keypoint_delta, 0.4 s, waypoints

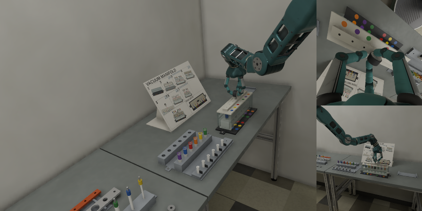R 338 521 1183, 0 100 0, -63 0 -78, 21, tips 0 -15 149, 18 11 151, -18 10 151. Base. Camera 674, -6 41 91, 99 15 0

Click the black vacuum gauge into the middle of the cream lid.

R500500500507501509492501491t500492502i505502501m496501501 B500500500
